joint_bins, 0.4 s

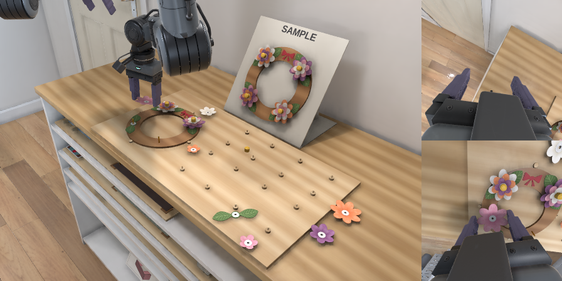R joints -5 13 -44 97 -45 -80 88, 234 -23 76, 0 4 -100, 3 -100 -4, 66. L joints 5 2 30 99 -53 -75 25, 507 380 222, 45 0 -89, 0 -100 0, 94. Torso joints 786. Base. Camera -539 -684 612, 72 40 -57, 49 -87 0

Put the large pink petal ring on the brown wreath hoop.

164 164 27 143 191 141 149 172 128 128 128 128 128 128 128 255 128 128 128 128
